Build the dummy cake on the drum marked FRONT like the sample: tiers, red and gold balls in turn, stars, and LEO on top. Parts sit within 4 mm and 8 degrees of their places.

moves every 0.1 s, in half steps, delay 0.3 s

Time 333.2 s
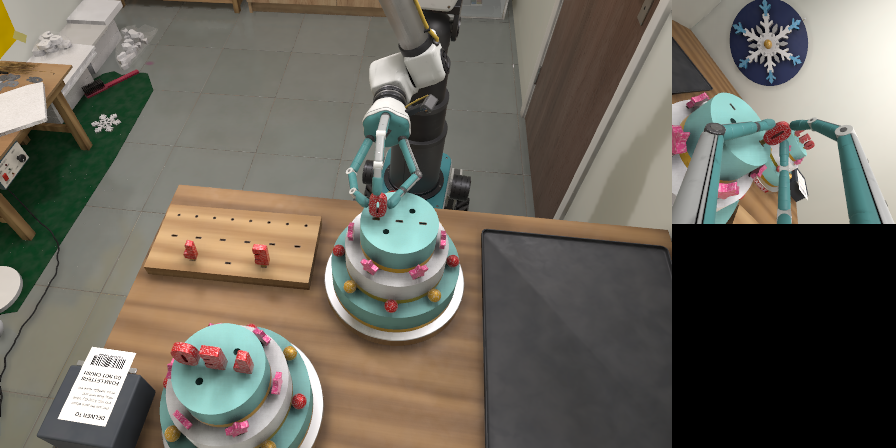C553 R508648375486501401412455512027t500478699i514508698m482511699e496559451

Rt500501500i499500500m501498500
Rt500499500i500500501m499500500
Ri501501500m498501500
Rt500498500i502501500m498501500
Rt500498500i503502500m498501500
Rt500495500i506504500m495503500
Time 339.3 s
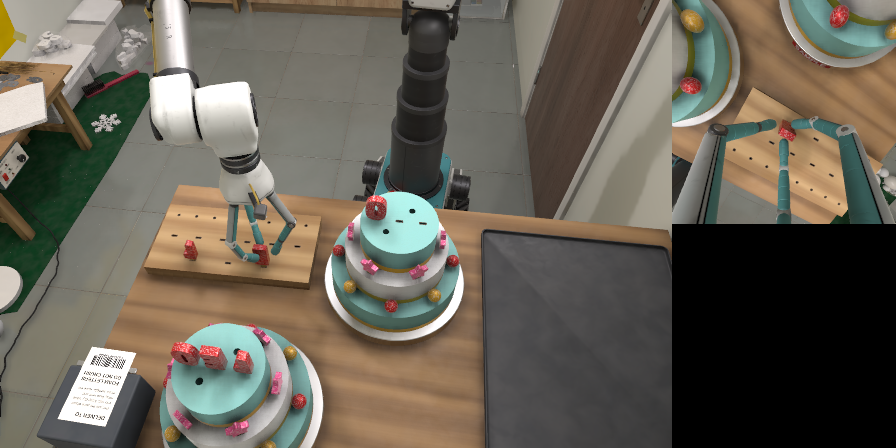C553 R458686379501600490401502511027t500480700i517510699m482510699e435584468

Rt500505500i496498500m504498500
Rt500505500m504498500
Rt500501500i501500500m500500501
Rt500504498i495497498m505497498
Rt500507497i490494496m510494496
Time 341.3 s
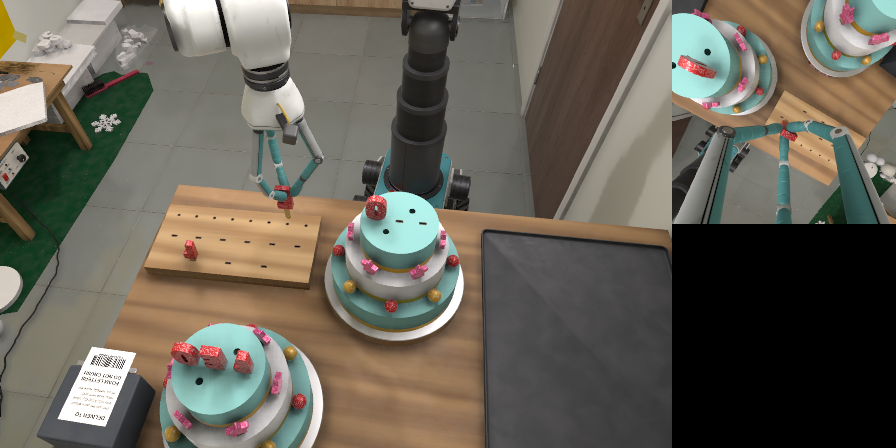C553 R475649384501600493401502513008t500491698i509506699m490506699e439565471

R652446473506502500500e617482443
R640450451506502500500
R613466443
R576492447504500500500i493494497m507495497
R542520460
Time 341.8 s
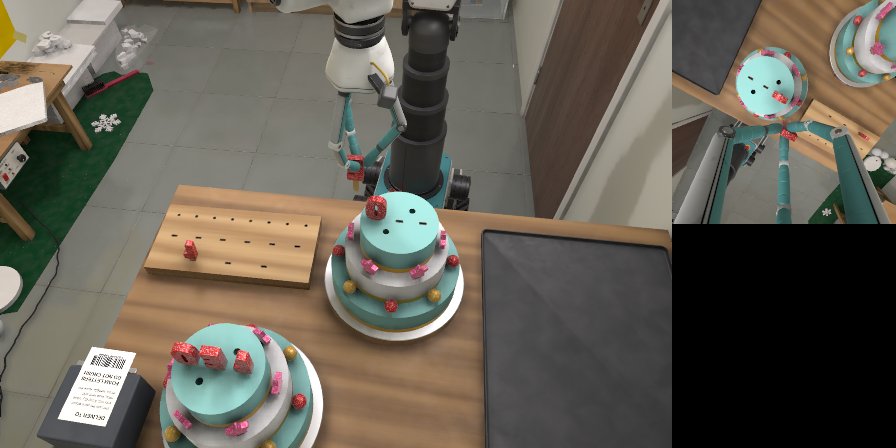C553 R502635383500600498401500514008t500491698i509506699m490506699e457557462

R518540478
R508540492t500502499i491498497m508498497
R502528500t500502500
R502512502498500500500i491499497
Rm509499497
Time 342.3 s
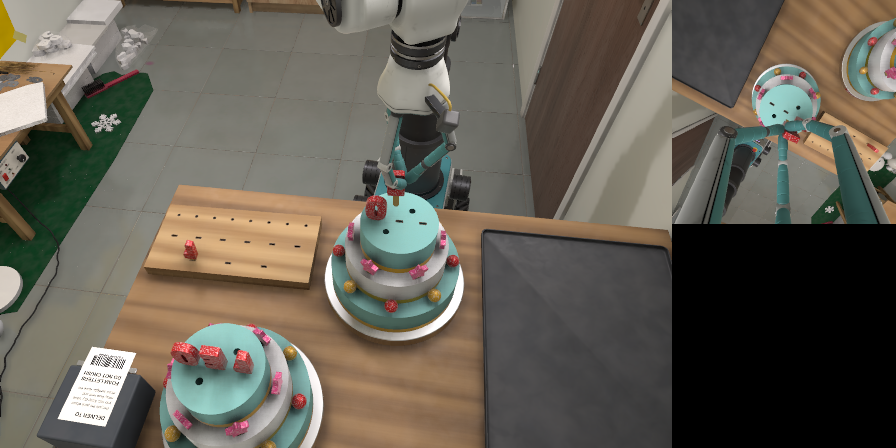C553 R518635373500600501401500515004t500495698i510503698m490504698e476561453

hold
Ri491498497
Ri490499497
Rt500501499
hold
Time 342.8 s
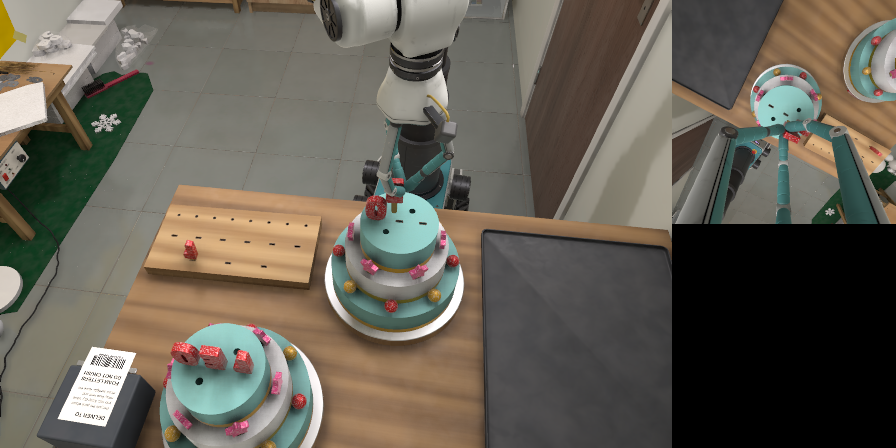C553 R518639373500600500401500515004t500495698i509503698m491504698e475563452

hold
R504498500
R508500498i490499497m510498497
R512502494t500500501
R514502494i489499497
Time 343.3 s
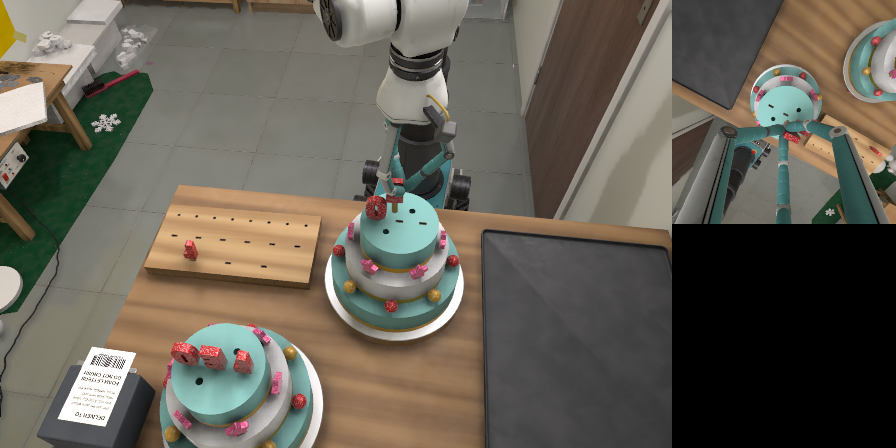C553 R518639373500600500401500515004t500495697i509504698m491504698e475563452

R514502494
R512502494500498500500t500503498i493497497m507497497
R510504494
R506504498
R504504500i492498498
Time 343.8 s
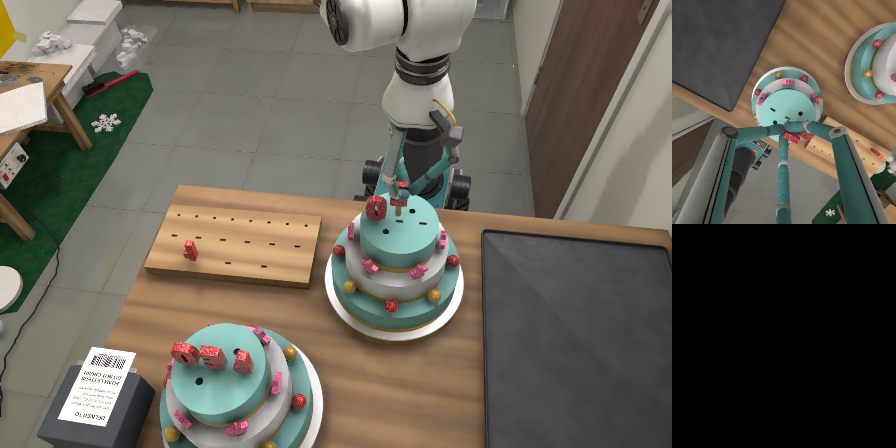C553 R519639372500600500401500515004t500495698i509504698m491505699e477564451

R502504502t500502500m508497498
R502504504
R502504504
R502506504
R504508504500500502500
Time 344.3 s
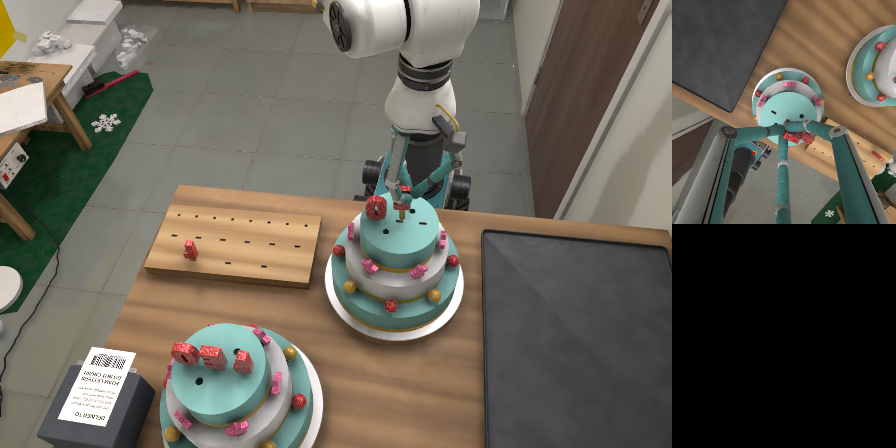C553 R520640371500600500401500514004t500495698i509503698m490504698e478565451

R504510502m509498497
R506510502500500504500
R506512502
R506512502498500504500
R506512502i491499497
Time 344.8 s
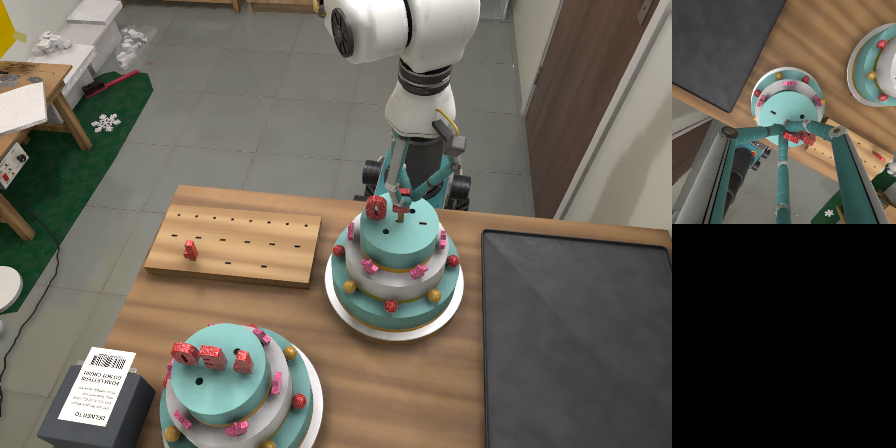C553 R520642371500600500401499514004t500495698i509503699m491504699e478566450

R504512502
R504512502
R502512502t500501499
R502508502
hold
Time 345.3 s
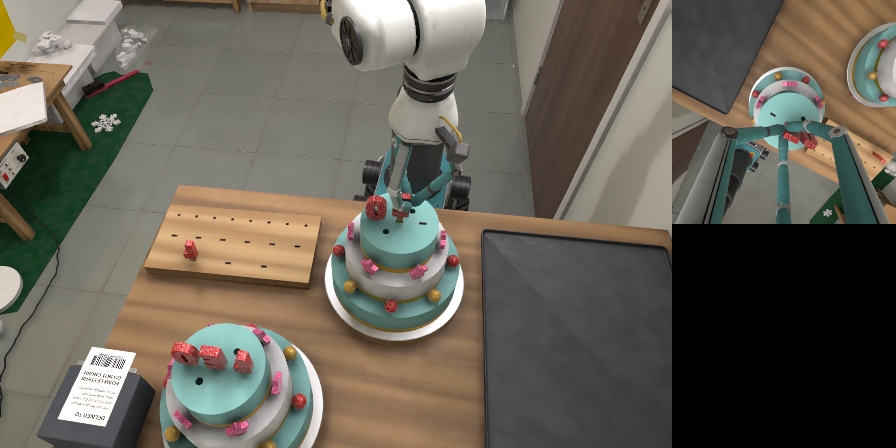C553 R520645371498600500401498514004t500495698i509504699m491504699e479567450

hold
R504500502
hold
hold
Rt500501500
hold
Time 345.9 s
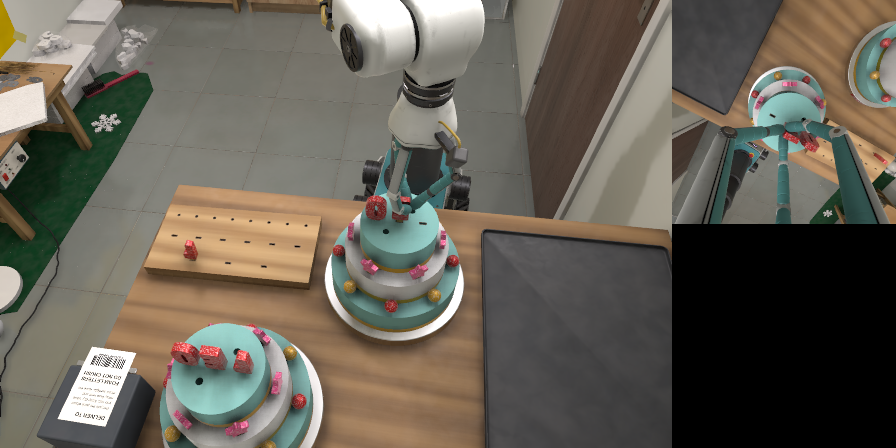C553 R520647371498600500401498514004t500495697i509504698m491504699e479567450

hold
R502498504
hold
hold
Ri491498497
hold
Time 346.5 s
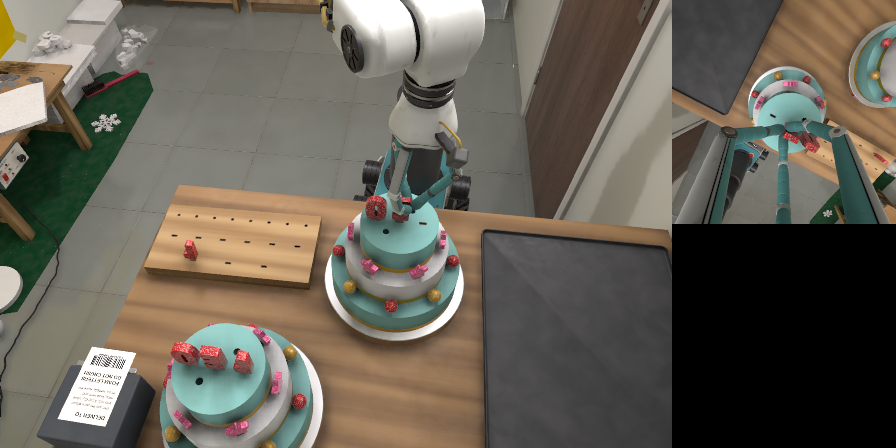C553 R521647371498600500401498514004t500495698i509504698m491504699e479567450

Rm510498497
Rt500501500i493499498m507499498
Rt500501500i498500499m502499499
Rt500499500i501500500m499500500
Rt500498500i501501500m499501500
Rt500497500i501501500m499501500
Rt500497500i502502500m498501500
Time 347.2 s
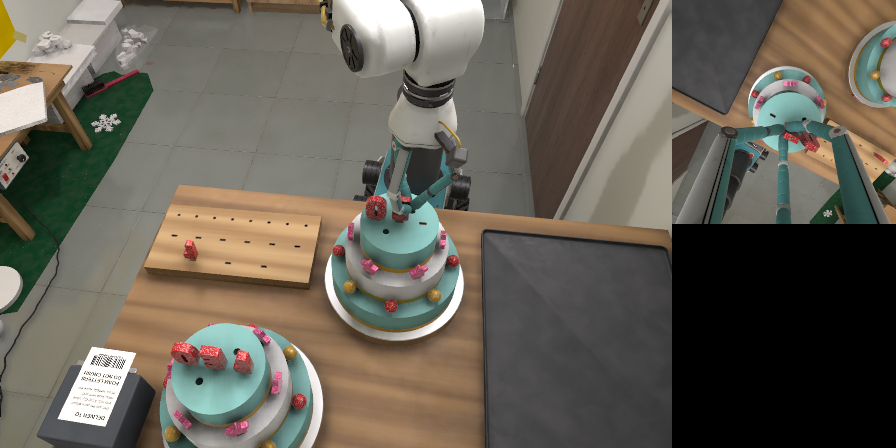C553 R520647371498600500401498514005t500495698i509504699m490504699e478567450

Rt500493500i505503500m495503500
Rt500490501i507505500m493505500
Rt500491501i505504500m496504500
Rt500494501
Ri500501501
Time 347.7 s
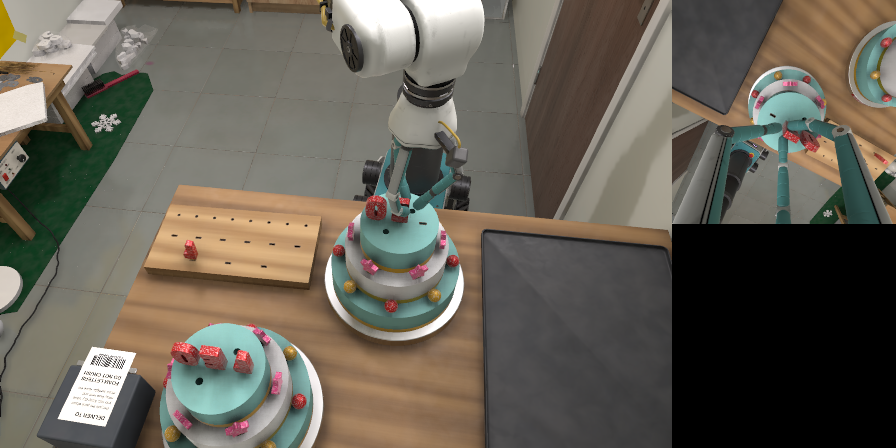C553 R520647371498600500401498514016t500488698i514507699m486507699e478567450

hold
hold
hold
R504496502
R504492502t500499500
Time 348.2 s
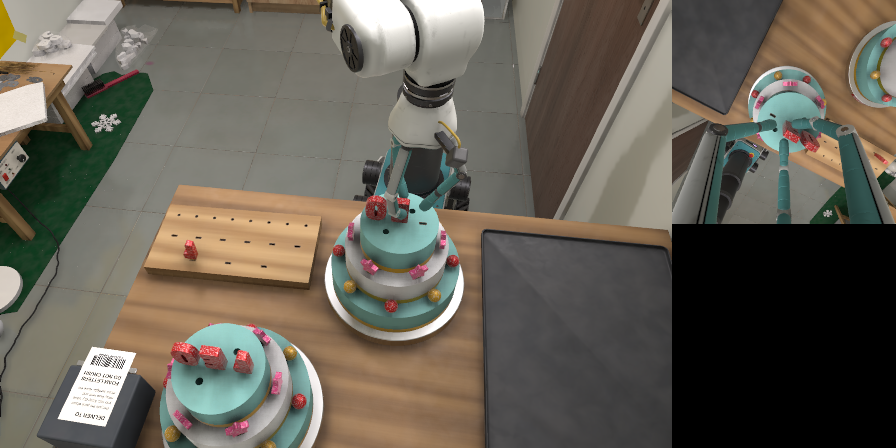C553 R520647371498600500401498514027t500480699i517510700m483510699e478567450

R504486502
R502466502
R496448502
R474440506500500502500
R446448510
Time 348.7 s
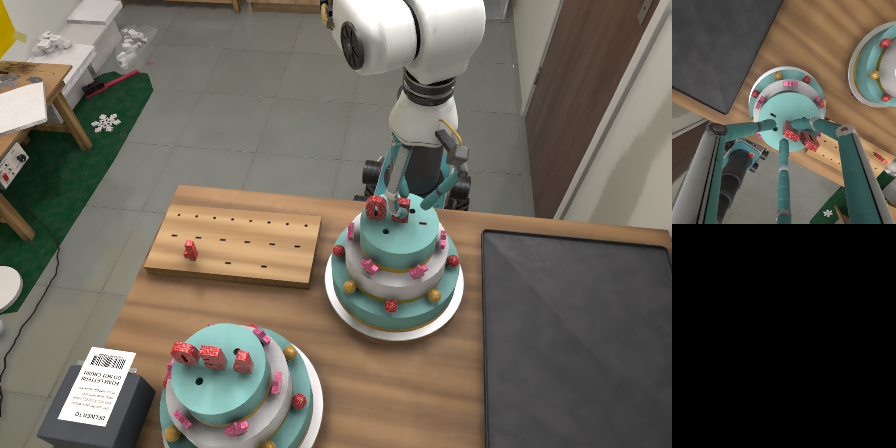C553 R521646371498600500401498514028t500479699i517510700m483510699e479567450

R402472513
R364496517e412492531
R340514521e400496537
R332522523500500502500e400506539
R332526523e404514541
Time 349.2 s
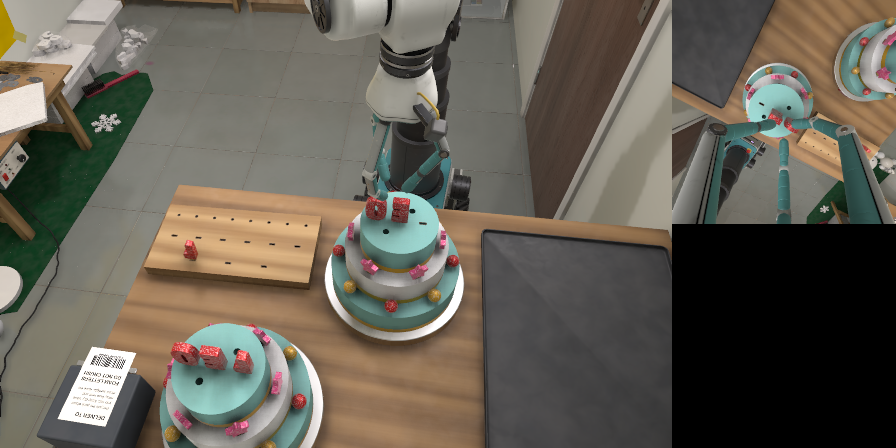C553 R510637372497600499401497514028t500479699i517510700m483510699e474563453

R332528523
R332534522
R334542523500500502500
R340558521500500504500
R346572519
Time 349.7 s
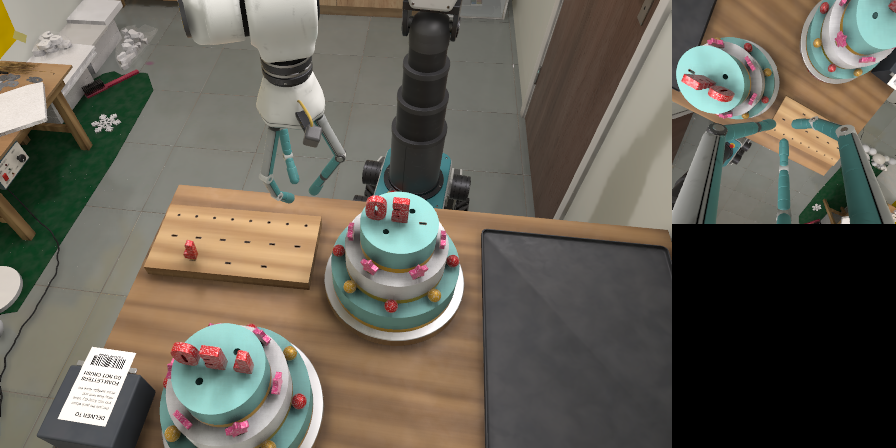C553 R475642376496600499401497514028t500479699i517510700m483510699e453563462

R354588519
R364600519
R380608517
R400610515500500504500
R430600509
